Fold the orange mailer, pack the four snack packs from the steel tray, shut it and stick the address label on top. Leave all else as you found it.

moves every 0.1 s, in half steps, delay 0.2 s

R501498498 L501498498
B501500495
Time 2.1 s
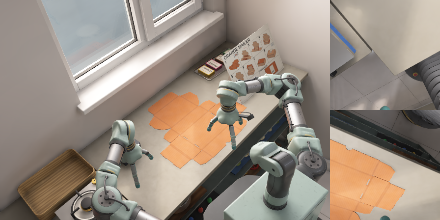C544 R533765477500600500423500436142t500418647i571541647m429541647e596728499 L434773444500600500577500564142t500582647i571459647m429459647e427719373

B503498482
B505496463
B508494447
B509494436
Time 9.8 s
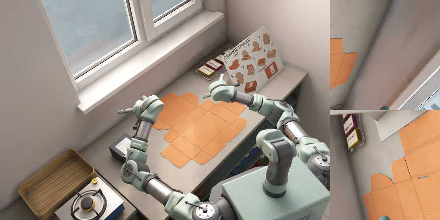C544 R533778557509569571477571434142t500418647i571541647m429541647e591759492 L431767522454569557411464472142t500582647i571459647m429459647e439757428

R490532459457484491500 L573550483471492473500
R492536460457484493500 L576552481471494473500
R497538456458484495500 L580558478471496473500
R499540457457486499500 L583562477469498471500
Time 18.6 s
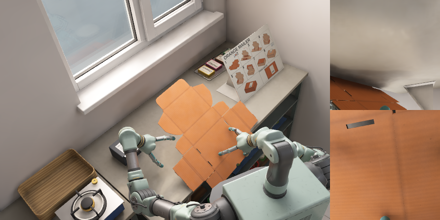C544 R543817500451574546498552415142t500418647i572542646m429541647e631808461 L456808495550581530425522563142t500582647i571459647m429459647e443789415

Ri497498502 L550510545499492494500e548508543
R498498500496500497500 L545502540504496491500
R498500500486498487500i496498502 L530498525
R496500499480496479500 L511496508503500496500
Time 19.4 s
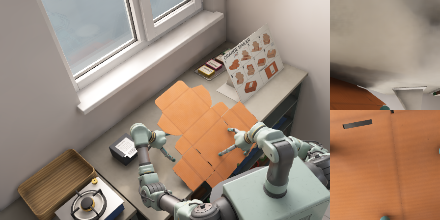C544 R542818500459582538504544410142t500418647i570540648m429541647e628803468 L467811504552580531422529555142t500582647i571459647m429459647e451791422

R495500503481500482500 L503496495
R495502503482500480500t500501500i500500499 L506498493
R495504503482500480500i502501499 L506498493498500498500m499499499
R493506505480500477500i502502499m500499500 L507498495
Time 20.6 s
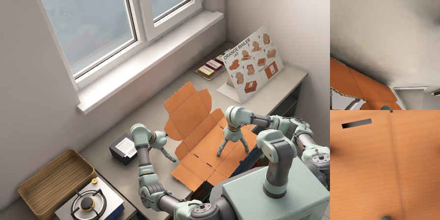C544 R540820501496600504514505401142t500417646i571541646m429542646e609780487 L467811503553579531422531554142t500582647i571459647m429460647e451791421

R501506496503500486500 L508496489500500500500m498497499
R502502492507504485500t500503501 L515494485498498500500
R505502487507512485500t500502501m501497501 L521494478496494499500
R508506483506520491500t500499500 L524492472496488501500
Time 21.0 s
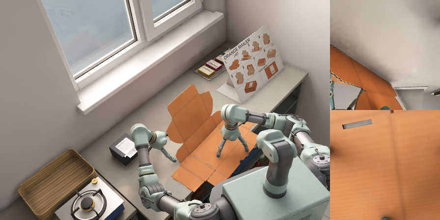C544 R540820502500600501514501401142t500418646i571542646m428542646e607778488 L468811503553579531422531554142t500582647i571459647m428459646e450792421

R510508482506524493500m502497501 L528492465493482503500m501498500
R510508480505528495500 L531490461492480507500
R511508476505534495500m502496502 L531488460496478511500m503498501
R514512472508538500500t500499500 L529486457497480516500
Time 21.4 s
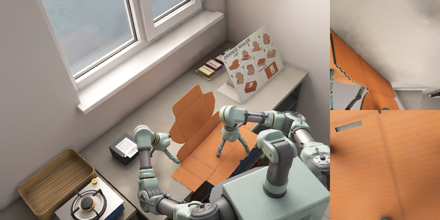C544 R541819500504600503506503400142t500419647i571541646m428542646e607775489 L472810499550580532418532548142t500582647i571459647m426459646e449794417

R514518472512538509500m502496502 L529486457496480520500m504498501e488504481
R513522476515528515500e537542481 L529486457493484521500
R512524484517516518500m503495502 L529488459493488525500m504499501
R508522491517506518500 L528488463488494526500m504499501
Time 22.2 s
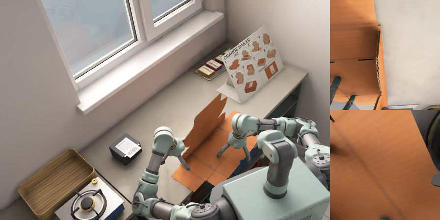C544 R544822494489598514478511403142t500418647i571541646m427541646e619782485 L481807485524592532405515528142t500582647i571459647m428458646e442790413

R504520499513500517500t500501500 L521498476474508517500
R504524499516502520500m506496502 L523502476474508515500m505499502
R504526499521502525500t500502500 L523502478477506513500
R504528499525502528500m506497503e544572426 L523506478481502512500m505500502
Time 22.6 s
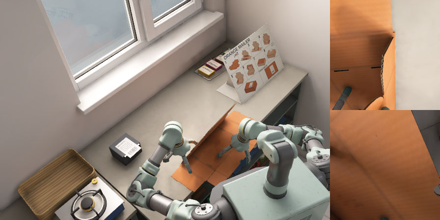C544 R544824494477595522476516404142t500417646i571541646m427540646e625790479 L484806480512597519405507529142t500582647i571459647m428458646e439779419

R504526499527502528500t500504501 L525510479485496511500
R504524499525502528500m507497503 L523512480490494508500m505501502
R504524499523502525500t500505502m508498503
R504520501518502520500 L495498503500504498500
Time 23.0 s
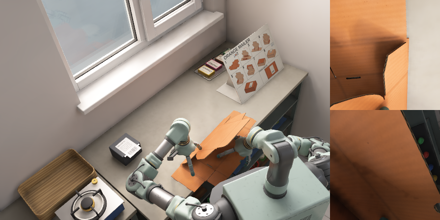C544 R544827494459583537472528408142t500416645i571541646m427540646e634803465 L488808475505600506404503529142t500582647i571459647m429458646e440771424

Rt500505503m508499503 L475488521506512493500e502520492
Rt500506503m509499503 L454480541512520490500m506500502e501532484
R504510499 L437480554519524488500e506544481
Rt500506502m510499503 L426488560521526488500m503501501e512552482
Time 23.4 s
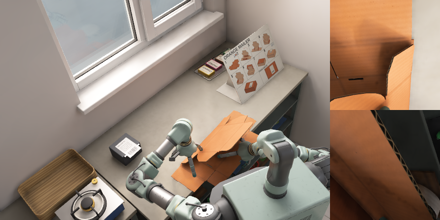C544 R544828495450574546469534411142t500416646i571541646m427540646e639807458 L488807476506600506405504530142t500582647i571459647m429458647e440772424

Rt500506502 L422502559521524488500e520558484
L425512556518520492500m501501500
Rm511499503 L432520553513512495500m500500499
Rt500507503m511499504 L443524547m498500499
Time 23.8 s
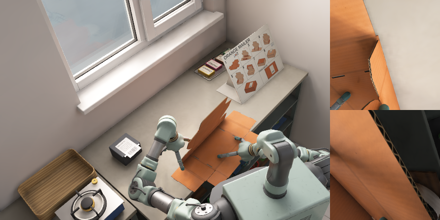C544 R544828495450573546468534412142t500417646i571541646m427540646e639807458 L476805486515598516410507544142t500582647i571459647m433459648e441780421

L452530541m496499499
L467524530
Rm512499504 L482514517
Rt500507502
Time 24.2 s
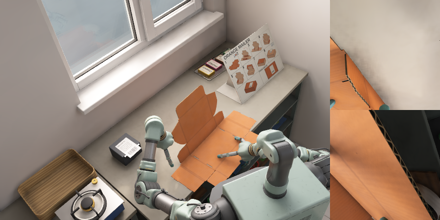C544 R544828495450573547468534412142t500417647i571541646m427541646e639807458 L466809495519596520413507549142t500581647i571459647m431459647e446785422

hold
R505510497496500497500t500507502m512499504 L502498498
Rm513499504
hold
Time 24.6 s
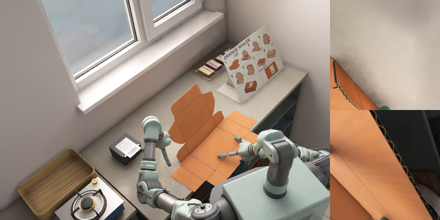C544 R544828495450573547468534412142t500418646i571541646m428541646e639807458 L463812497519596520413507549142t500581647i571459647m429459647e448786423

L499498496498498502500t500496500i497502500m503502500
L487502483490490508500i496502500m504503500
Rt500507502 L474504470480480516500t500496499
Rm514499503 L472508457475474521500t500497499i497502499m503502499
R503512496 L480512451473472523500t500498501i497502501m504502501e462452494
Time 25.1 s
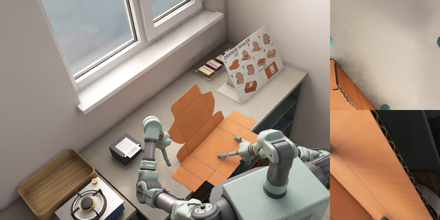C544 R544828495450573546468534412142t500418646i571541646m428541646e639807458 L461813495514598516410506544138t500577647i567461647m433462647e446785422

L502520441471470520500t500485504i480512504m521512504e466456495
Rt500507503m514499504 L518522434473472521500t500471503i462522501m538522501
L525516428481480514500t500469501i460523498m539523498e466462485
L528506424488490508500t500514496i517490496m482490496e461468471
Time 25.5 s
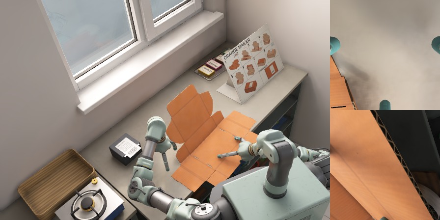C544 R543828495450573547468534412142t500418646i571541646m428541646e639807458 L459815486501600503404500529112t500567649i555469650m446469650e440778421

L543496421493492503500
L567490424493488503500m467480496
Rt500508502 L594480442493480503500m482488495
L608474464493472505500t500502500m489492496
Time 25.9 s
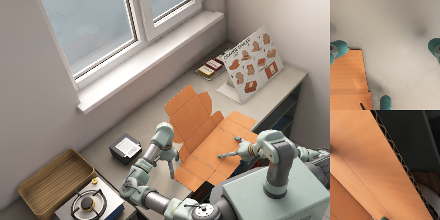C544 R543828495450573547468535412142t500418647i571541646m429541646e639807458 L464817473495600496402496521119t500571647i557467649m442468649e434772416

Rm514498504 L613472495495468503500e544458571
Rt500508503m514498505 L610476521495468503500m497497498e559468578
L595488543498468500500m500498499
Rm515498505 L577498553502468498500m501499500
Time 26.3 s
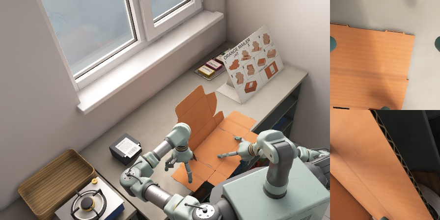C544 R543828495450573547468534412142t500418646i571541646m429541646e639807458 L482813468494599491400494505137t500575647i564463647m429460645e435765422

L555512559507468495500m502500501
L534518560511470496500m503501501
L514522560511474496500
L499520551509480498500m502501501
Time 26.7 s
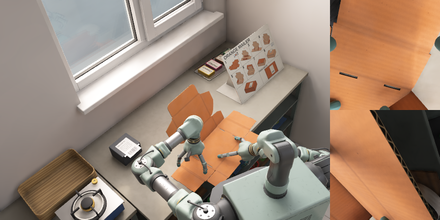C544 R544828495450573546468534412142t500418647i571541646m429541647e639807458 L496813477496600492401495486136t500575647i564463647m432460645e446763433

L499506516504494499500
L501488476498508500500m500501500
L494474441491522502500m500501500e476484487
Rm515497504 L482472433489530504500t500504500i505497500m496499500e467478481
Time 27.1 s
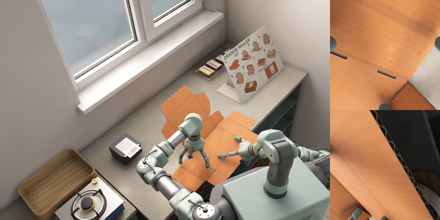C544 R544828495450573546468534412142t500418647i571541646m429541647e639807458 L497816484498600495403497476134t500575647i564463647m435461646e450766436

L483484447491534502500t500507500i507496500m492497500e479492485
L493498468498536500500m494497500
L503508484502538498500m498499500
L506510489505538497500
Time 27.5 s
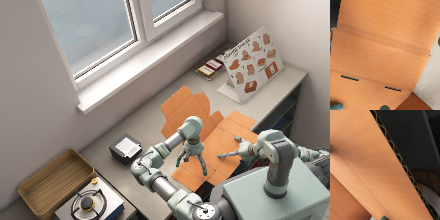C544 R543828495450573546468534412142t500418647i571541646m429541647e639807458 L494813473496600491400495496142t500581647i571459646m429459646e445764432

L508510491505536497500
L506510489505536497500
L506510489505536497500
L506510489505536497500
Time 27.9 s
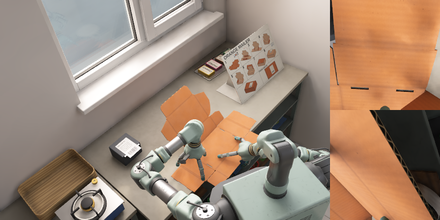C544 R544828495450573547468534412142t500418647i571541646m429541647e639807458 L495815472496600495401497516142t500582647i571459647m429459646e445767431

L506510491503536495500e507540487
L508510491503534495500
L511512498503524496500
R505510497 L516514503
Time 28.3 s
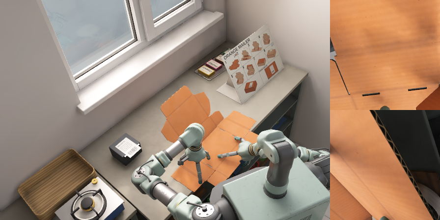C544 R544828495450573547468534412142t500418647i571541646m429541647e639807458 L496817470498600498408499540142t500582647i571459647m429459646e445774428

R505508497 L513516507
R505504495 L508518502
R505504485496502497500 L502514492500502500500
R506506473496504497500 L500508482500504500500
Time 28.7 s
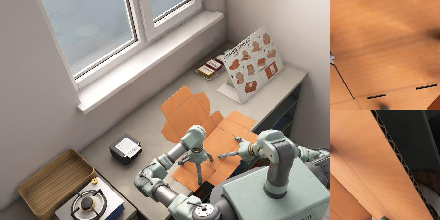C544 R544828495450573546468534412142t500418647i571541646m430541647e639807458 L498820471499600499410499544142t500582647i571459647m429459646e447778428

R506506460498508498500 L500506471498508502500
R506508452498508498500 L499504465498508502500m502500501
R504508452498508498500t500505501m511501502 L499504465498508502500
R505508456498506498500m510502502 L498506469500508502500i501500500m504499502
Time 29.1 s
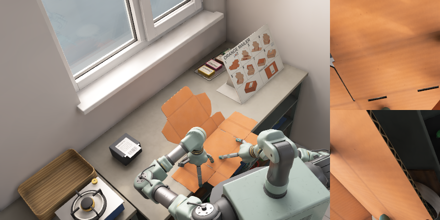C544 R544827491451573548465534413142t500420647i571541646m432538648e639808457 L498820469499600500412499547142t500582647i570459647m427459646e446778427

R502508470t500504501m509502502 L498506479
R502508482m508503502 Lm505500502
Rt500503501m507503501 Lm506500502
Rm507504501 Lm507500502
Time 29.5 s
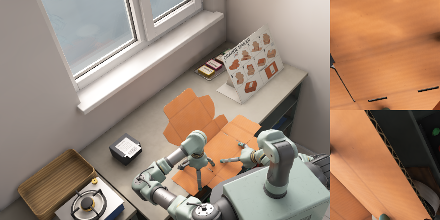C544 R545827485453573550461534414142t500420647i571541646m432538648e637811453 L498820465499600500414499550142t500582647i570458647m426459646e444778425

Rt500503501m506505501 Li501501500
Rt500503501 Lm507500502
R499506496t500502501m505506501 L496504497m508500503 B499500500
R496506501 L494504501t500499500i501501500 B496499500
R491506506t500502501m504507500 L491504506m509500503 B493499500
R487506512m504507500 L487506512i501501500 B490498500
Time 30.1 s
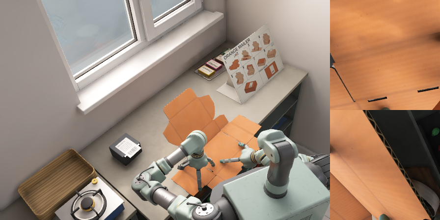C544 R545827485453573550461534414142t500419647i571541646m432538648e637811453 L498820465499600500413499550142t500582647i571459647m427459646e444778425

R485506515 L486506516 B489498500
R483506521m504507499 L483506521m509501503 B487497500
R482506525m504507499e475502511 L481506525e510512502 B485497500
R480506526m503507499 L480506526e512514502 B484496500
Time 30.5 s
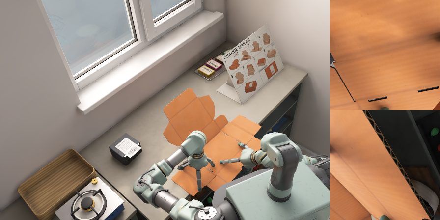C544 R545828485453573549462534414142t500418647i571541646m431540648e638811452 L498820464499600500413499550142t500582646i571459647m428458646e446778422

R480506526 L481506525 B484497500
R480506526 L481506525m509502503 B485497500
R482506527498500498500t500504502m504504501 L481506525 B486497500
R483506523m504503501 L481506523 B487497500
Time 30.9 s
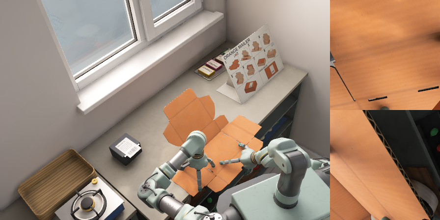C544 R545828485453573549462534414142t500418647i571541646m429543646e637811449 L498820464499600500413499550142t500582646i572460647m429458646e451779417

R485506521m504502501 L483506521 B488497500
R486506516t500503501 L486506516i499500500 B490498500
R489506512t500502501m504501501 L490506510i499499500m508502503 B493499500
L493506505 B496499500
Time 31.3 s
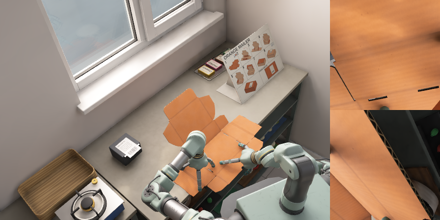C544 R546827485453573550462534414142t500419647i571541646m429543646e637810447 L498820464499600500413499550142t500582646i572460647m429458647e455779413

Rt500502500m503500501
Rt500502500 Lm508503503
Li499500500
Rt500501500m504500501 L498506498498500502500t500501500
